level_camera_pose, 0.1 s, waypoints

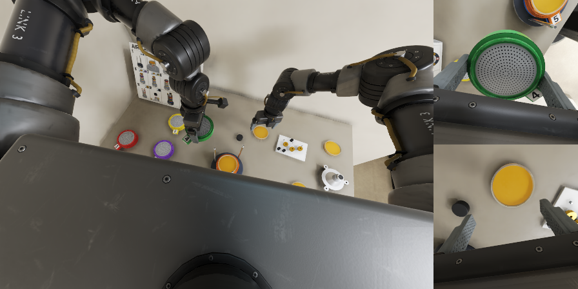R 239 657 380, 0 100 -1, 100 0 10, 102. L -66 471 275, 0 100 0, -18 0 -98, 105. Base. Camera 751, 0 92 40, 100 0 0
R560664345500600499600500510102 L483618319500600500482500402105 B500500500

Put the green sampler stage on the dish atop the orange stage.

R562668347500600500600500509102 L495616309500600500473500404095
